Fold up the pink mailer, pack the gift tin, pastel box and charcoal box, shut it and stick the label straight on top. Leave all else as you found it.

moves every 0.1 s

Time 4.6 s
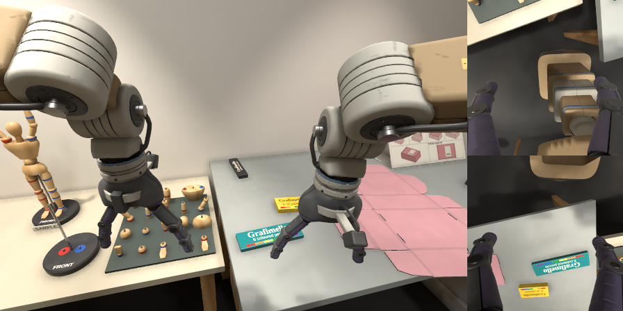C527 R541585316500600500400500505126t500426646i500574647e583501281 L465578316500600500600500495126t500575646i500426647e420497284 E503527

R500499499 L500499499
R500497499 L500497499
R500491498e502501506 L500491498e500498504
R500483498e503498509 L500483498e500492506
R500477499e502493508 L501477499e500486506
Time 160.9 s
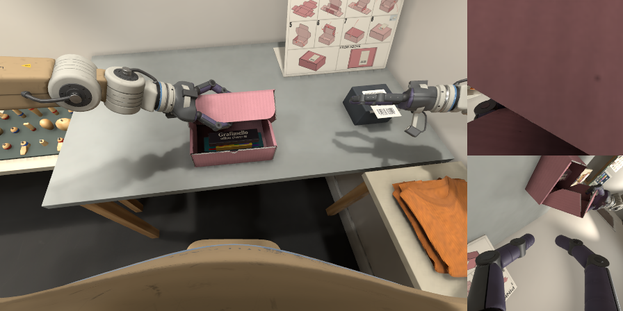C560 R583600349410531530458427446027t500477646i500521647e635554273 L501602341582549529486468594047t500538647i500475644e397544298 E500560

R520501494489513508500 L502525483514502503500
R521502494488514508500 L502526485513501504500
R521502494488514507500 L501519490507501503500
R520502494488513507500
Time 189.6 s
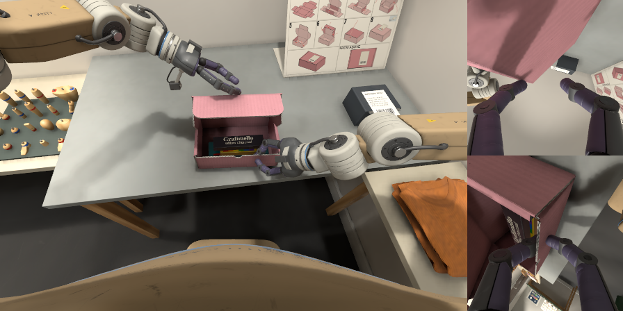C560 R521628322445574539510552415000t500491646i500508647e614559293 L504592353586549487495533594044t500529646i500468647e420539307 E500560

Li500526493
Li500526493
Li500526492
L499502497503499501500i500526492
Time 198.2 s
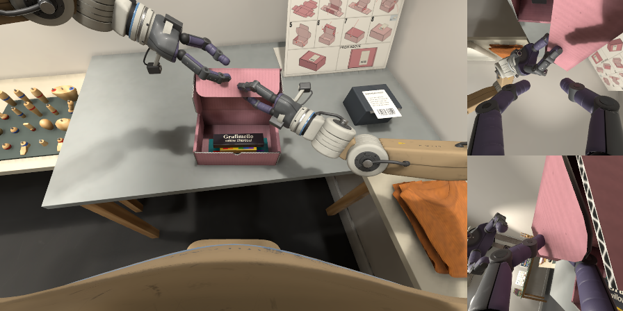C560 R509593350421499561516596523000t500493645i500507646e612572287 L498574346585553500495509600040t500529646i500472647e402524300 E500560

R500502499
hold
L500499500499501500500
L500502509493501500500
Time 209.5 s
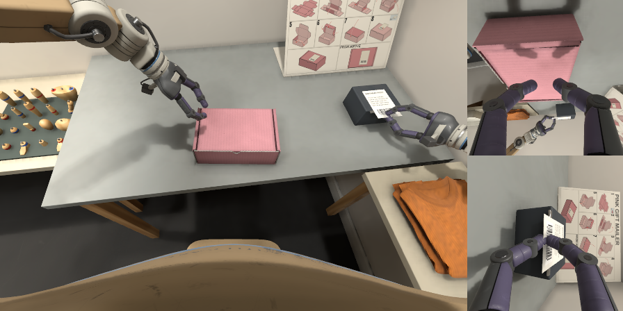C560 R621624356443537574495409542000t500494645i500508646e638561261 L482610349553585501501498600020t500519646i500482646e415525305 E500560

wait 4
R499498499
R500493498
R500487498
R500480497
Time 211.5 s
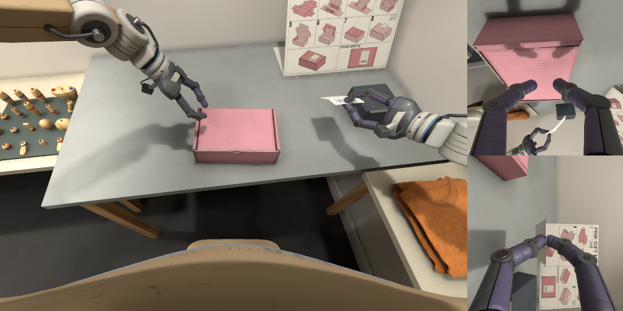C560 R574601347447537576497409542000t500495645i500507646e643549254 L483610350553585501501498600020t500519646i500482646e415525305 E500560

R442499488500502500500
R442499488500502500500
R442498488500502500500
R442498488500502500500e471533533
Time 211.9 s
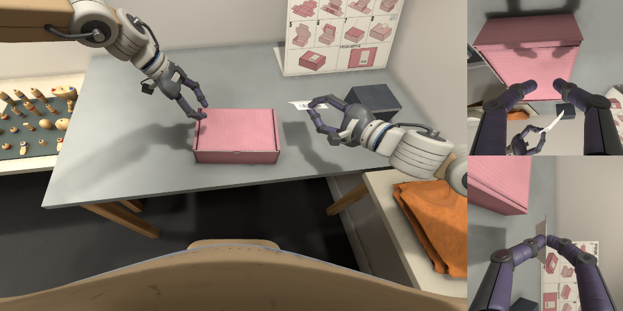C560 R550601342450538578498410543000t500495645i500507646e636560265 L483610350553585501501498600020t500519646i500482646e415525305 E500560

R442499488500502500500e464537532
R441499488501502500500e455543529
R442498488501502500500e446547523
R441499488500502500500e435550517
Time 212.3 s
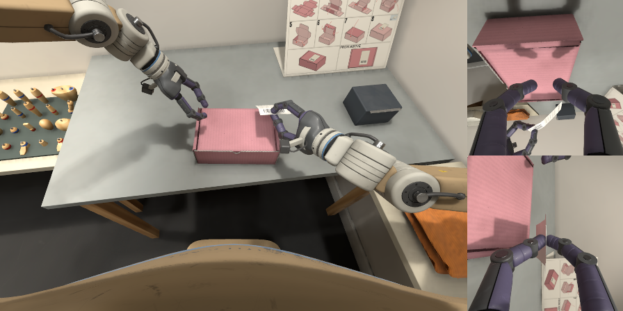C560 R526601337452537579500409542000t500495645i500507646e619577276 L483610349553585501501498600020t500519646i500482646e415525305 E500560

R445499488500502500500e431546509
R465499491e451527504
R487499496501501500500
hold
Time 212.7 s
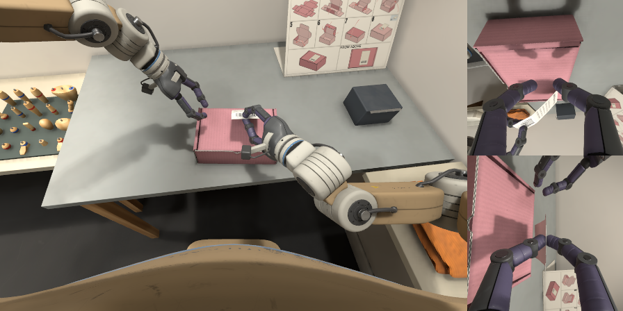C560 R512601334453538580500410543000t500495645i500507646e600590279 L483610349553585501501498600020t500519646i500482646e416525305 E500560

hold
hold
R500498498
hold
hold
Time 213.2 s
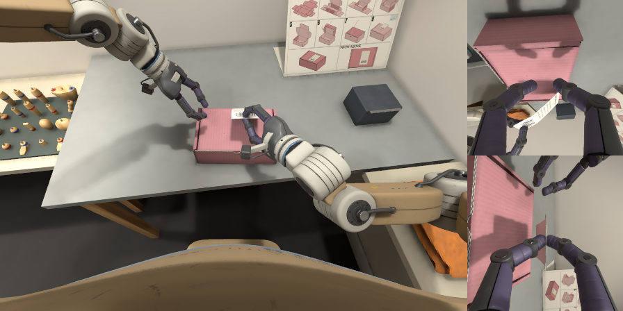C560 R512601335453537580501409542000t500495645i500507646e600590279 L483610349553585501501498600020t500519646i500482646e416525305 E500560

L501498498
hold
hold
hold
R500508499499500500500
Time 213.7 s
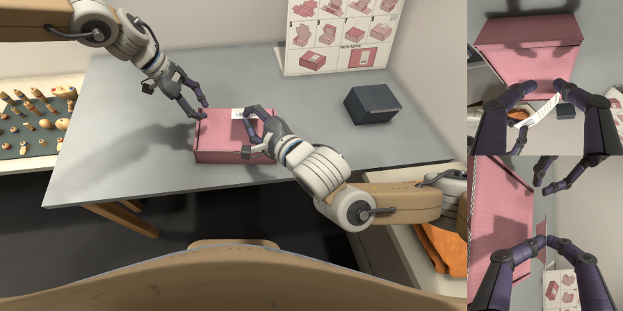C560 R512601335453537580501409542000t500495645i500507646e600590279 L483609349553585501501498600020t500519646i500482646e416525305 E500560

R500517499497500500500 L503499499
R499519499492500500500 L517502500
R498515499487499500500 L532505501
R500512499485499500500 L538507502500499500500
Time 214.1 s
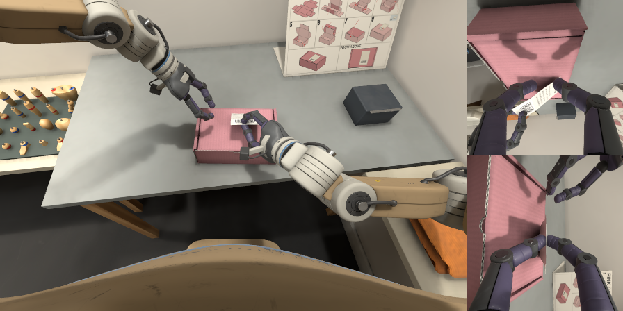C560 R511608335453543577501413549000t500495645i500507646e603587280 L488610350553585501501498600020t500519646i500482646e421527306 E500560

R501510497485500500500 L537506502
R501508497485500500500e495497506 L533510500
R500508498484500500500e487495513 L530515499
R502509499483500500500e482492519 L524517499
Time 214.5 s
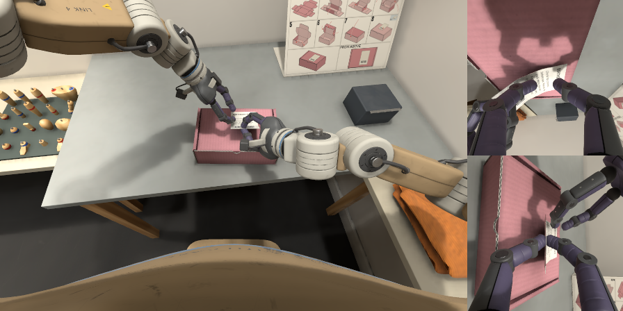C560 R511612335453558567501425566000t500495645i500507646e602585282 L502615351553585501501499600020t500519646i500482646e433532308 E500560

R501509499482500499500e480489522 L514510499
R501507499483500499500e481488520 L504504499
R500503499489500499500 L499502499
L498504499
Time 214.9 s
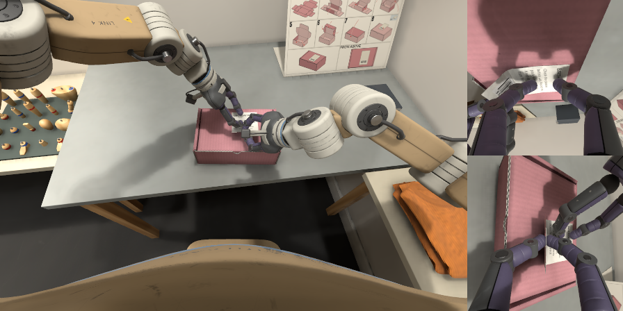C560 R512616335453571553502441581000t500495645i500507646e596582289 L508619351553585501501499600020t500519646i500482646e437535308 E500560

L499505499
L499506498
L499509498t500501500
L499511498i500500501
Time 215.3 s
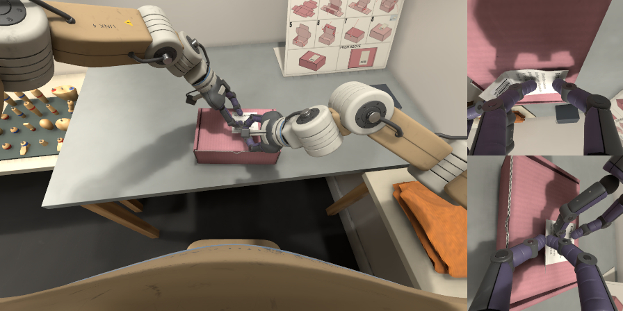C560 R512617335454572551501443582000t500495645i500507646e596581289 L508620352554584502501498600020t500518646i500481646e438536308 E500560

Li500499501
Lt500498500i500504500
Lt500494499i500509498
Lt500490497i500515495
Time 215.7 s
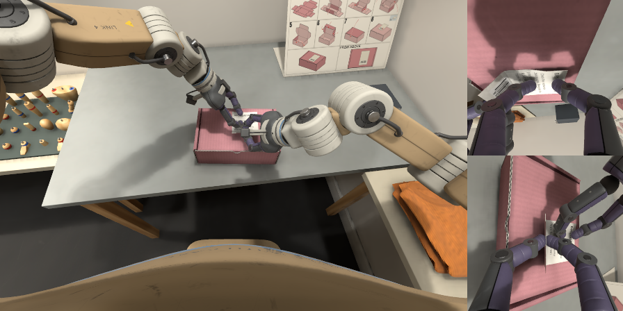C560 R512617335454572551501443582000t500495645i500507646e596581290 L508620352554584502501497600017t500516645i500482645e438537308 E500560

Rt500505498i500490496 Lt500490497i500515495
Rt500501499i500498499 Lt500506503i500494503
Rt500498500i500502500 Lt500508504
Rt500497500i500504500 Lt500511504
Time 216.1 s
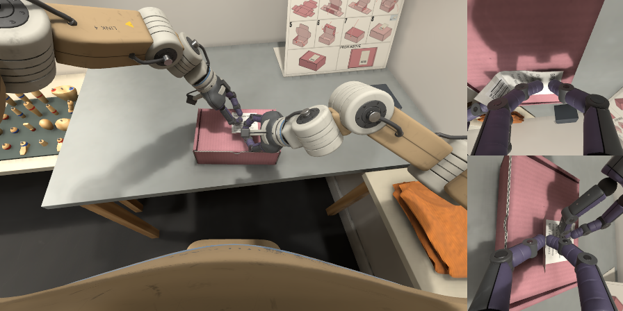C560 R512617335454572551501443582000t500493645i500507646e596581289 L508621352554584503500496600007t500513643i500489644e437537308 E500560

Rt500494500i500507500 Lt500511504i500491503
R499498499t500492500 Lt500511504i500490503
R500499499t500493500 L499499499500500500500t500511505i500489504
Rt500495500 Lt500512505i500489504
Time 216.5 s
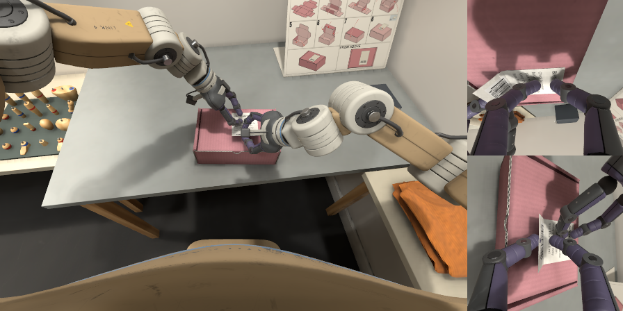C560 R512617335454572551501443582011t500486646i500513646e596581290 L508620352554584503501497600011t500515644i500487645e437536308 E500560

Rt500497500i500501500 L500500500t500511504i500490503
R499498499
Lt500505501i500495501
L500502497t500503500
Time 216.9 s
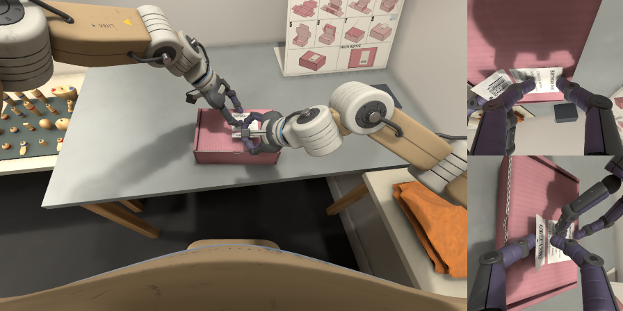C560 R512617335454572551501443582016t500482646i500514646e596581289 L508620352554584503500496600027t500523648i500479647e437536308 E500560

R499498498t500501501 L499507495499500501500t500502500i500497501
R499497498 L499512492497500501500t500501500
L499513492t500499500i500497501
R499498499500499500500t500501500 Lt500498500
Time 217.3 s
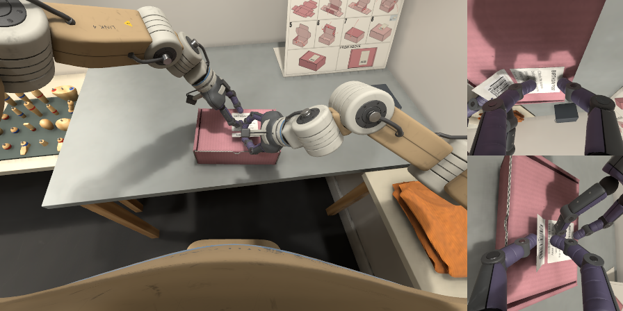C560 R512617335454572551501443582015t500483647i500514646e596581290 L508620352554584503500497600027t500525647i500480647e437537308 E500560

Rt500501500 Lt500496500i500497501
Rt500501500 Lt500495500i500497502
R500499498498500500500 Lt500494500
R500499496497500500500t500501499 Lt500493500
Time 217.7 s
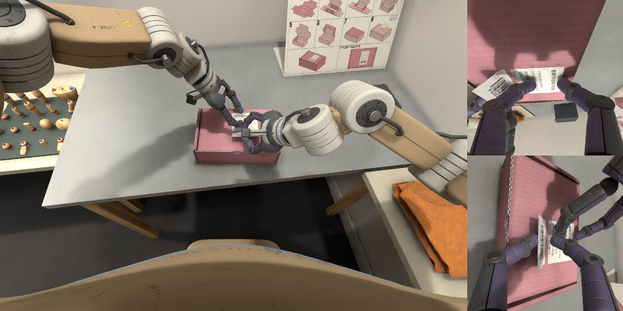C560 R512617335453573550500443582014t500484647i500514646e596581290 L508620352554584503500496600027t500524647i500480646e437537308 E500560

R500498494496500500500 L499513494t500492499i500498502
R500497493495500500500 L499513495t500492499
R500497492495500500500 L499514495t500492498
R500496491495500500500e499490508 L499514496t500492498i500501501
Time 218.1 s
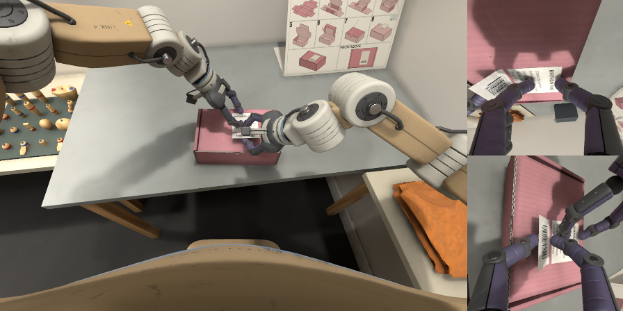C560 R512617333454576546500448586014t500484647i500514646e595579291 L508620353554584502500497600026t500521647i500478647e438537308 E500560

R499496489494500500500t500501499e500487510
R500495488494500500500e500487509 Li500504501
R500497489493500500500e499489508
R500498489493500500500t500499500e499489508 Li500505501
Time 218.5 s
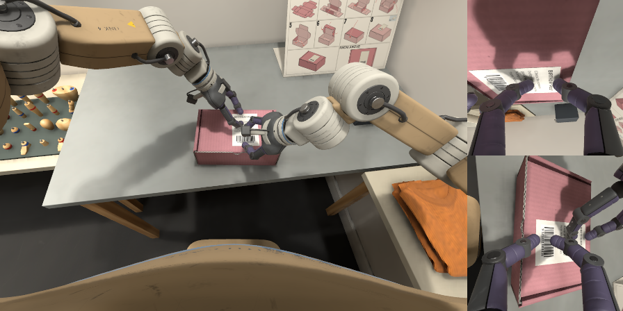C559 R512616329453579540501456590013t500485646i500514646e595575295 L508620353554584501501498600025t500519646i500477647e439538309 E500560

R499498493e499492506 Li500506501
Li500507501
Li500508501
Li500509500
Li500509500
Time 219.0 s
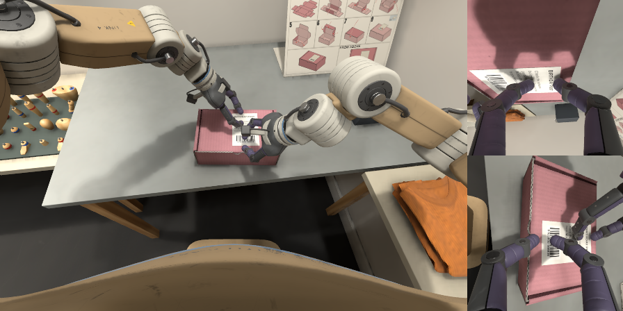C559 R512616327453581537501459591014t500484646i500514646e594573297 L508620353554584501501499600025t500519646i500478647e439538309 E500560

Lt500495499i500510500
R501499499 Li500511500
R501500499
Lt500495499i500512499
Li500512499
Li500513498
hold
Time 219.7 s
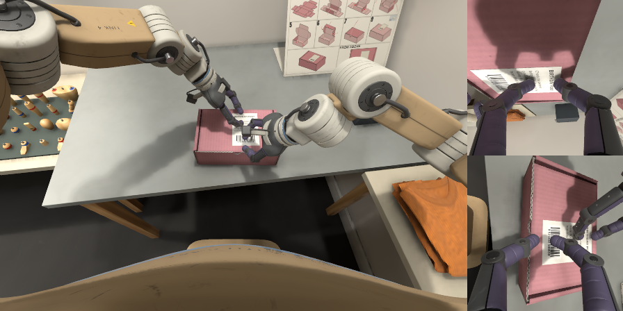C559 R512616327453580537501459591014t500484646i500514646e595573297 L508620353554584501501499600024t500520647i500479648e439538309 E500560

R501494497503500500500t500489500i500512500 Li500513498
R501483492510500500500t500477500i500524500e504486506 Lt500495498i500514498
R509477488515500500500e513474509 L500510494500500502500
R526478490515500500500t500488500i500514500e529469502 L502501488t500494498i500514497
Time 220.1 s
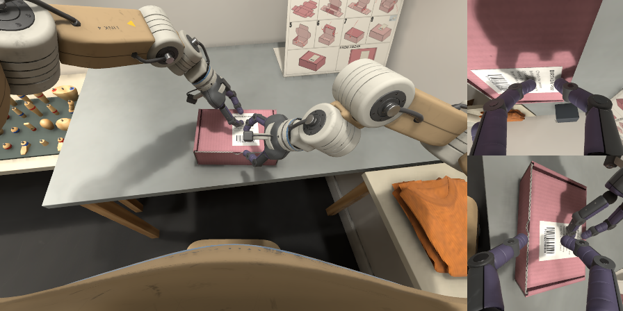C559 R512611325453577544501450587044t500469646i500529647e597567299 L508620353554584501501499600023t500520646i500480647e439537309 E500560

R541483494512500500500e547471490 L504495481
R551486496509500500500e560480472 L506492473i500504498
R555488497507500500500 L505493470i500493501
R555489498506500500500 L504500472t500503501i500490502
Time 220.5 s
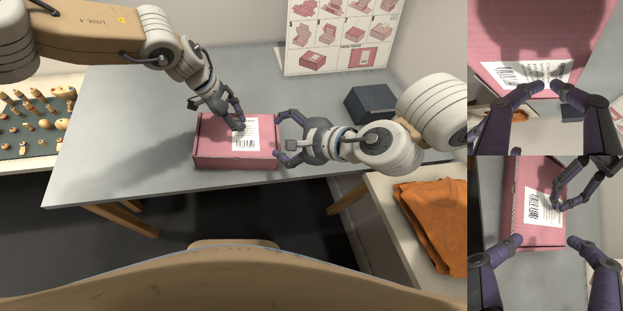C560 R533604323454568557501436577059t500462646i500538646e620559288 L510618343553585501501498600007t500514644i500490645e433533308 E500560

R554490500506500500500 L502505479t500505502
R555490501506500500500 L500508489i500495501
R544491501506500499500 L499507497
R524494500 L498508499
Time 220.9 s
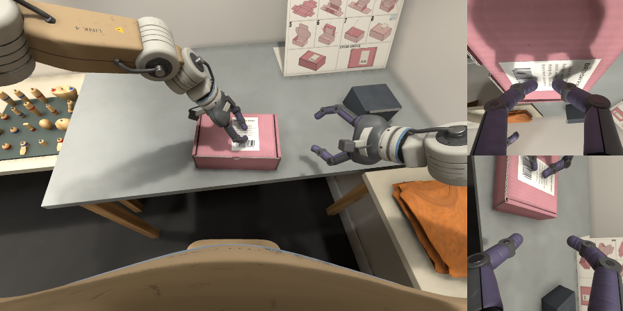C560 R555601324454563562501430572060t500462646i500538646e640554262 L510620338553585501501498600018t500517646i500482647e431534308 E500560

R505498500 L498510498
Lt500503501
hold
Lt500504502
